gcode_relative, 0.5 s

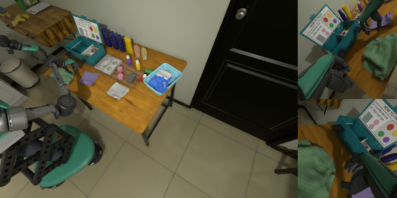R 564 42 769, -1 0 -100, 93 36 0, 33, tips 13 21 125, 23 70 127, 4 67 126, -13 72 122, -28 72 111. L 519 286 832, 0 1 -100, -86 51 0, 23, tips 15 -28 125, 21 -66 126, 4 -65 126, -12 -67 121, -27 -69 109. Base. Camera 229 -888 1528, 42 30 -86, 48 -87 -7

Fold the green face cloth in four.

T1 G91 G1 X-2.2 Y17.0 Z-2.5 A-0.3 B0.0 C11.5 S43.7
T1 M100 (thumb) 0.9 1.0 0.1
T1 M100 (index) -0.8 1.0 -0.9
T1 M100 (middle) 0.0 5.1 -0.2
T1 M100 (ring) 0.0 1.1 0.1
T1 M100 (little) -0.5 1.1 -1.2
T2 G91 G1 X0.0 Y0.0 Z0.0 A0.0 B0.0 C0.0 S22.2
